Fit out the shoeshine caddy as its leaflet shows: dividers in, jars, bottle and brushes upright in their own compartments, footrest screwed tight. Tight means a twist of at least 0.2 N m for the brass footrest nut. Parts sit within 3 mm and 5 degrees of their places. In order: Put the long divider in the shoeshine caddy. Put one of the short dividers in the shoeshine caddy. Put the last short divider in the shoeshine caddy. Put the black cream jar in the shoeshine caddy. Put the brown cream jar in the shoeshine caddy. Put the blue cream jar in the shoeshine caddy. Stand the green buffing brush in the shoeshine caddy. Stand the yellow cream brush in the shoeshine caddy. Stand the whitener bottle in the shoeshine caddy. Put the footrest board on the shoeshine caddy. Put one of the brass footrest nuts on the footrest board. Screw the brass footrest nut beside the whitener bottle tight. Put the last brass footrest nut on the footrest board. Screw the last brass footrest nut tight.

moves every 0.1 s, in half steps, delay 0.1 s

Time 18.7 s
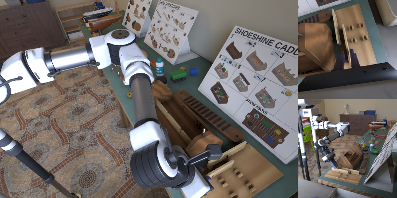C541 R528614298553581525543500410018e475550370

R509526505
R507512502
hold
hold
hold
R500500500500500500482
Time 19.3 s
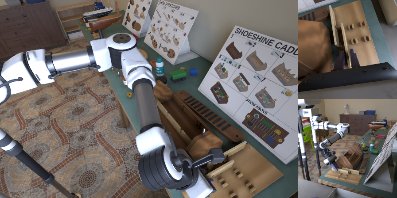C541 R530619299553581525543500409018e474553370

hold
hold
hold
hold
hold
R500486500
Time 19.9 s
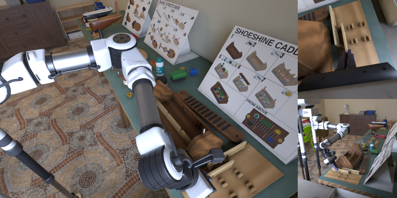C541 R530619299553581525543500409005e474553370

R500464500
R500440500
R500418500
R500404500
R500394500
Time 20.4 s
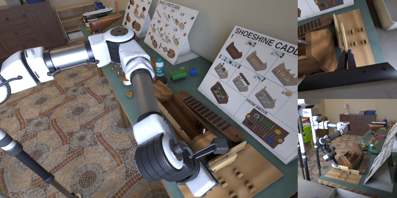C541 R530607299553581525542500409005e474547371

R500392503
R499392506
R492400522
R480416548
R467442573
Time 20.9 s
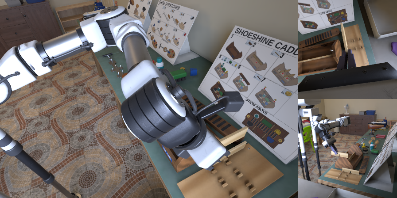C541 R529579301553581525542500409005e471533374

R458472591500498500500
R455492596
R455500599
R455508599
R455520596500500500500
